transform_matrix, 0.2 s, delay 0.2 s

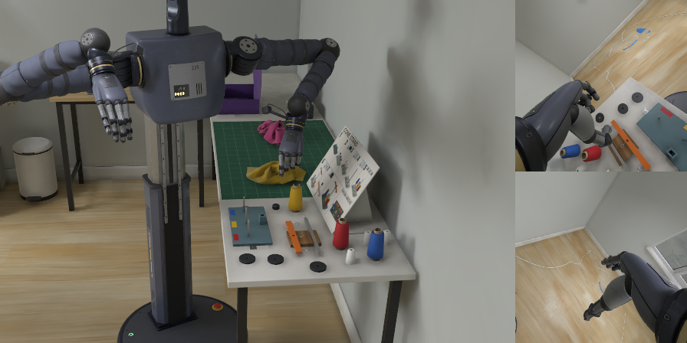R 439 -320 1359, 0 0 -100, 100 0 0, 96, tips 15 -12 123, 21 106 124, 4 106 125, -13 107 122, -28 104 102. L 321 243 1075, -9 -5 -100, -79 62 4, 38, tips 15 -11 114, 15 -83 115, 6 -44 74, -10 -40 66, -21 -39 60. Base. Camera 1827 -713 1903, -79 45 -42, 49 87 2
right matrix: 0.000 1.000 0.000 0.439 1.000 0.000 0.000 -0.320 0.000 0.000 -1.000 1.359; gripper: 0.096; thumb: 0.015 -0.012 0.123; index: 0.021 0.106 0.124; middle: 0.004 0.106 0.125; ring: -0.013 0.107 0.122; little: -0.028 0.104 0.102
left matrix: -0.613 -0.785 -0.086 0.321 -0.785 0.618 -0.045 0.243 0.089 0.040 -0.995 1.075; gripper: 0.038; thumb: 0.015 -0.011 0.114; index: 0.015 -0.083 0.115; middle: 0.006 -0.044 0.074; ring: -0.010 -0.040 0.066; little: -0.021 -0.039 0.060
base: 0.000 0.000 0.000

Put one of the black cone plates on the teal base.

right matrix: 0.000 1.000 0.000 0.439 1.000 0.000 0.001 -0.321 0.001 0.000 -1.000 1.359
left matrix: -0.733 -0.679 -0.043 0.325 -0.677 0.734 -0.052 0.188 0.067 -0.009 -0.998 0.994; gripper: 0.037; ring: -0.010 -0.041 0.066
